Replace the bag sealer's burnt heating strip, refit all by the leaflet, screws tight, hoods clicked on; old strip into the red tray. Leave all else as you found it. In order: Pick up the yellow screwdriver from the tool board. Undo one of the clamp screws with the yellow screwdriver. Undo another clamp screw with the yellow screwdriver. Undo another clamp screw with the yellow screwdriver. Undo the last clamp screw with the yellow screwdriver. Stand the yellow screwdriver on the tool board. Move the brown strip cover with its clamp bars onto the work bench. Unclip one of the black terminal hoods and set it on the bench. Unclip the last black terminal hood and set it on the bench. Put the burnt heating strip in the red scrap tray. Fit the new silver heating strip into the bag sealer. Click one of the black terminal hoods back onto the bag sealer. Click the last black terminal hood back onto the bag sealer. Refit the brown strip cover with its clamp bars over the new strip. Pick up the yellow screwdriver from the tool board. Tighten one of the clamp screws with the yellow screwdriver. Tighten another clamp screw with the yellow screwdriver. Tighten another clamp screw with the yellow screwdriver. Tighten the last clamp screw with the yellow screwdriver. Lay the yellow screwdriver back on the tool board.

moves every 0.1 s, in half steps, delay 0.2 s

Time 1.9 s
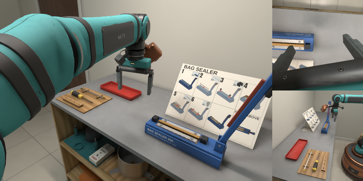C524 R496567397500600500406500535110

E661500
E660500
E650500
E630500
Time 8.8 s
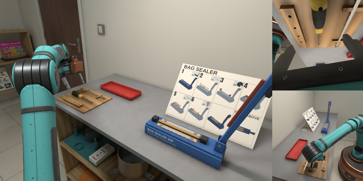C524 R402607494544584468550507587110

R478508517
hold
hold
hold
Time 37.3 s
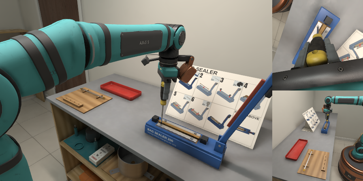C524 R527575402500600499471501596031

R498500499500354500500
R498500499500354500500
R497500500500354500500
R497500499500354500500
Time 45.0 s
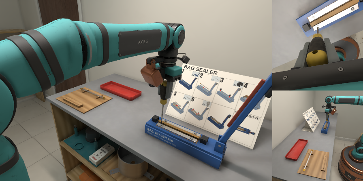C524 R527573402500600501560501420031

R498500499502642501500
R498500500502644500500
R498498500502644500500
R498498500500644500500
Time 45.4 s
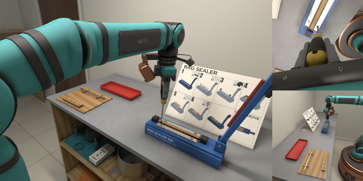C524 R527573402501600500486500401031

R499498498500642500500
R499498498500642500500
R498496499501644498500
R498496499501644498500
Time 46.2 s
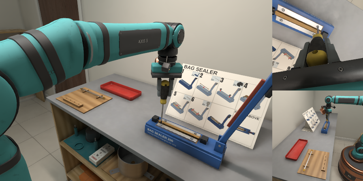C524 R527573402501600499402501518031

R499496498500644500500
R497496497500644500500
R498496499500644500500
R499498497500644500500
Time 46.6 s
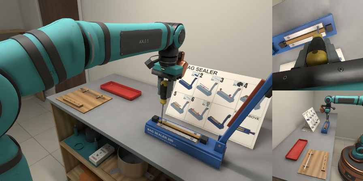C524 R527573402500600499445501584031

R499498498500644500500
R498498498500644500500
R498496498500644500500
R497496497498644501500
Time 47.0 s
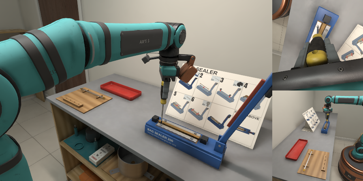C524 R527574402499600500523501597031

R498500497498616501500
R497506497500572500500
R498506499500504500500
R498504499500438500500
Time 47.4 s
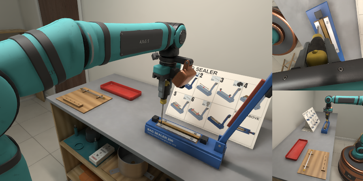C524 R527574401499600500582501557031

R498502499499392502500
R498500499499368502500
R499500499500358500500
R497500499500356500500
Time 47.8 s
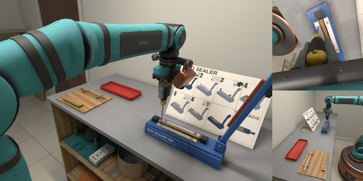C524 R527574401499600500561501579031

R497500499500354500500
R498500500500354500500
R498500500500354500500
R498500500500354502500
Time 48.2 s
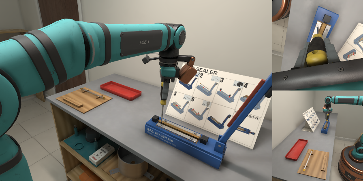C524 R527574402499600499486501599031

R498500499500356500500
R497500498500356500500
R496500498500354500500
R497500499500354500500
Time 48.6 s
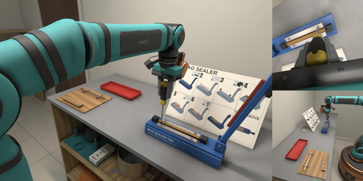C524 R527574402500600498419501559031

R497500499499354503500
R498500498500356502500
R498500498500356502500
R497500497500356500500
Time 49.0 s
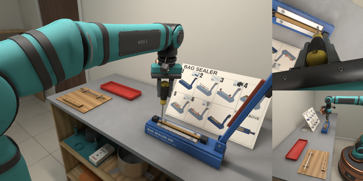C524 R527574402501600499402501482031

R496500498500354500500
R497500497500354500500
R499500498498356501500
R499500498498356501500
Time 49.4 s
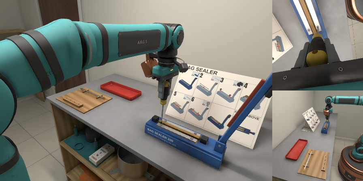C524 R527574402502600500437501422031

R498500499498356501500
R498500498500356500500
R498500498500376500500
R499500497499418502500
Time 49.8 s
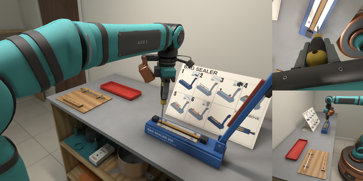C524 R527574402501600501523501403031

hold
hold
hold
hold
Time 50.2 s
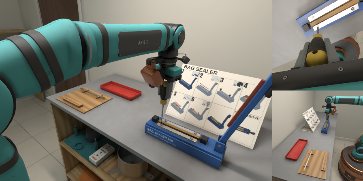C524 R527574401500600501564501423031

R497494497
R497488497500508500500
R496486499500546500500
R496488499500590500500
R497494500500624500500
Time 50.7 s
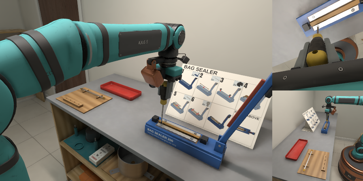C524 R527574401500600501564501423031

R500500500500638500500
R500500500502642501500
R500500500502642500500
R498498498502644500500
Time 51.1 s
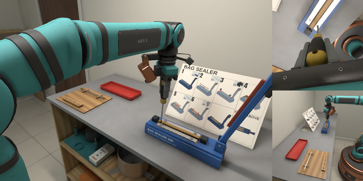C524 R527573402501600500502500400031

R498498499500644500500
R499498498500644500500
R499496498500644500500
R498496499501644498500
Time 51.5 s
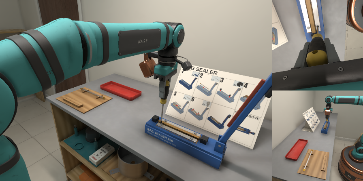C524 R527573402501600500429500429031

R498496499501644498500
R498496499501644498500
R500498498500644500500
R500498498500644500500
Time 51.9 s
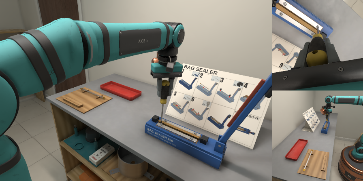C524 R527573402501600499400501502031

R499498498500644500500
R499496498500644500500
R499496499500644500500
R500496497500642500500
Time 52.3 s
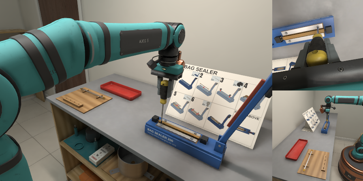C524 R527573402500600499433501574031

R497498497500642500500
R499498498500644500500
R498498498500644500500
R498496498500644500500
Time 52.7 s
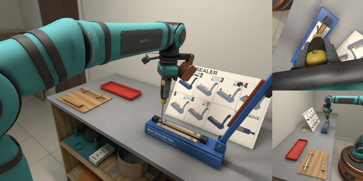C524 R527573402499600500506501600031

R497498497498640501500
R498500497498608501500
R499506499
R498506499500490500500
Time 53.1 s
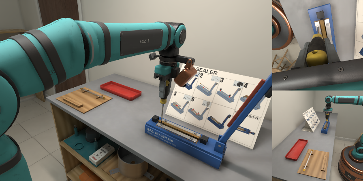C524 R527573401499600500569501572031

R498504499500428500500
R498500499500382500500
R498500499500362500500
R499500498500356500500
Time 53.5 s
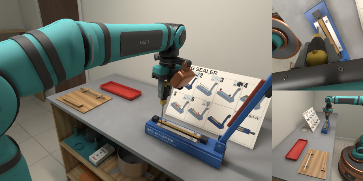C524 R527574401499600500577501563031

R499500498500354500500
R497500499500354500500
R498500500500352500500
R498500500500352500500
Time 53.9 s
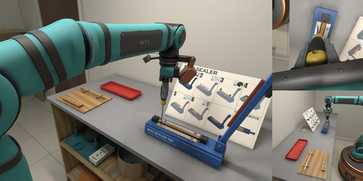C524 R527574402499600499501501600031

R498500499500352500500
R498500499500354500500
R498500499500354500500
R497500500500352500500
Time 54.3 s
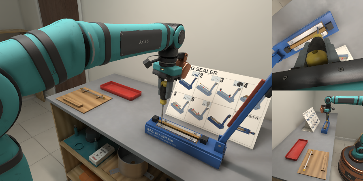C524 R527574402500600498435501576031

R497500499500352500500
R498500499500352500500
R498500498500354502500
R496500497500354502500
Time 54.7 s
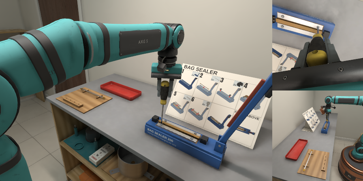C524 R527574402501600499400501494031

R496500499500354500500
R497500498500354500500
R497500497500354500500
R499500498498354501500
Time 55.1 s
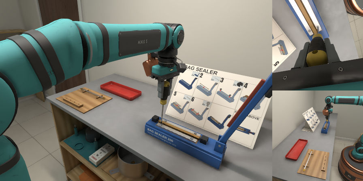C524 R527574402501600500436501423031

R499500498498356501500
R498500498500390500500
R498500498500434500500
hold
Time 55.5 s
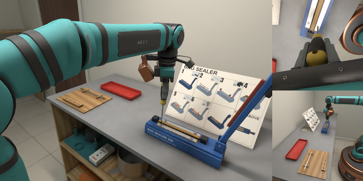C524 R527574402501600501512501401031

hold
hold
hold
R499492497
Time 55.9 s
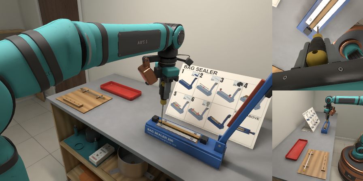C524 R527574402501600501531501405031

R499486497500504500500
R498476499500512500500
R500474500500526500500
R501478502500552500500
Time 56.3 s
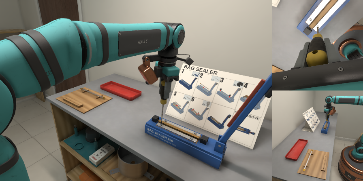C524 R527573401501600501530501404031

R503486503501580502500
R505492505502606502500
R506494506502624502500
R506496506500636502500
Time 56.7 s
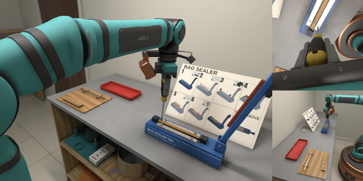C524 R527570402500600501500501400031

R508496506501642502500
R507496505501644502500
R508496507501642502500
R505496507500642500500
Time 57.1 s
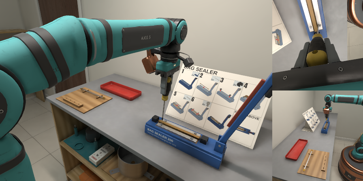C524 R529570403500600501425500434031

R505496507500642500500
R504496508500644500500
R505496507500644502500
R505496508500644502500
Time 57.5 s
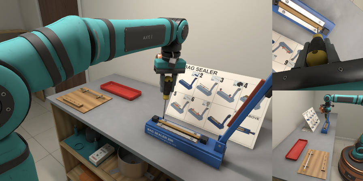C524 R530570405500600501400500508031

R506496507500644500500
R505494509498644501500
R505494509498644501500
R505496509499644502500
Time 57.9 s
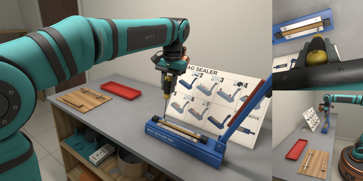C524 R531570406500600501437499578031

R504496509497642501500
R504496507498640499500
R503496508498630500500
R505496507498614500500
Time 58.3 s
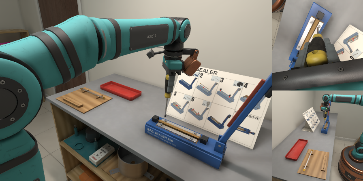C524 R532569408499600500512500599031

R504496505498586501500
R502496504498558501500
R498496501500532500500
hold
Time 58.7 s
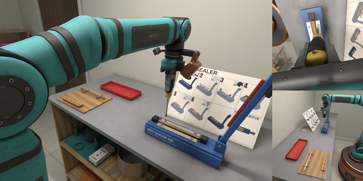C524 R533569409499600500562501579031

hold
hold
hold
R499502499
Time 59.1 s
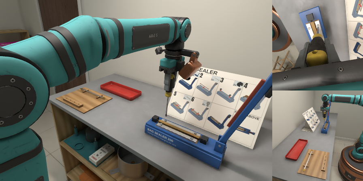C524 R533569409499600500567501575031

R499508499
R499516499
R499522499
R499524499
R499522499
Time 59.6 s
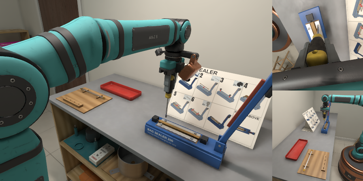C524 R533572409499600500567501575031

R499518499
R499510499
hold
R497502497500494500500
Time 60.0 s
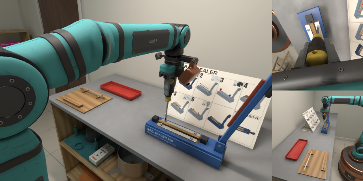C524 R533575409499600500567501575031

R499502499500456500500
R499502499500410500500
R499502498500374500500
R497502499500358500500
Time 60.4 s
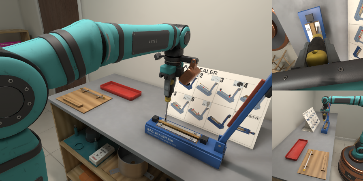C524 R533575409499600500551501586031

R498502501500352500500
R498502500500352500500
R498502500500352500500
R498502499500352500500
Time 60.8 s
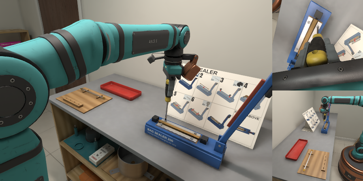C524 R533575410499600499474501597031

R498502499500350500500
R498502499500350500500
R497502500500350500500
R497502499500352500500
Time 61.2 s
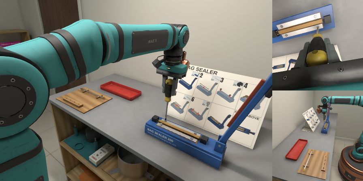C524 R533575410500600499411501546031

R498502499500352500500
R498502498500352500500
R498502498500352500500
R496502499500350500500
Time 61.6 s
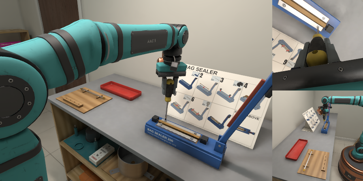C524 R533575410501600499403501476031

R497502498500350500500
R497502497500350500500
R499502498500352500500
R497502499500352500500
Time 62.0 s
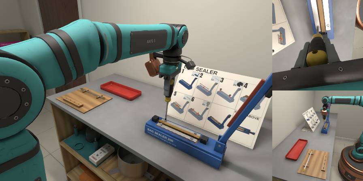C524 R533575409502600501462501408031

R498502498498352500500
R498500498500358500500
R498494500500396500500
R498488499500448500500
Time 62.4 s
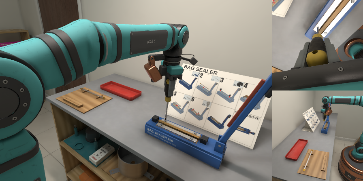C524 R533575409501600501541501409031

R497488501500522500500
R497490498500582500500
R497494498500622500500
R498498499500638500500
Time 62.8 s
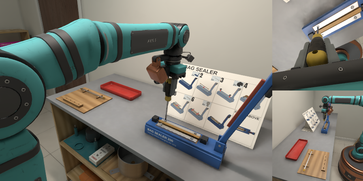C524 R533574409501600501547501412031

R498500499500642500500
R498500500502642500500
R498498500502642500500
R498498499502642499500
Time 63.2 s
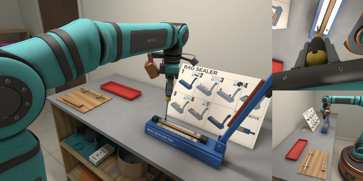C524 R533574410501600500471500404031

R499496498500644500500
R499498498500644500500
R500496500500644500500
R500496500501644498500
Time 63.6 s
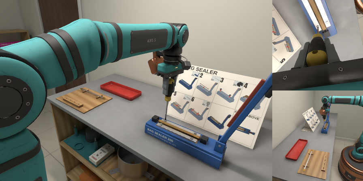C524 R533574410501600499411500454031

R499496498501644498500
R498498498500644498500
R498498498500644500500
R499498498500644500500
